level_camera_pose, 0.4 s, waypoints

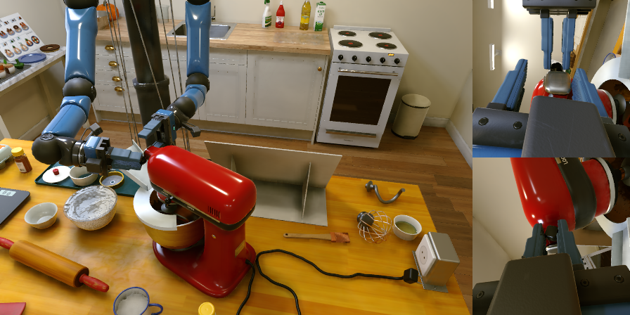R -257 524 684, 99 16 -1, -16 98 11, 19. L -242 513 741, -34 1 -94, 0 100 1, 61. Base. Camera 837, 0 60 80, 100 -1 0
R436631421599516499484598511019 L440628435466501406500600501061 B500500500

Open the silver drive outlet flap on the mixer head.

R436631421599516499484598511000 L437625437466500406500600500060
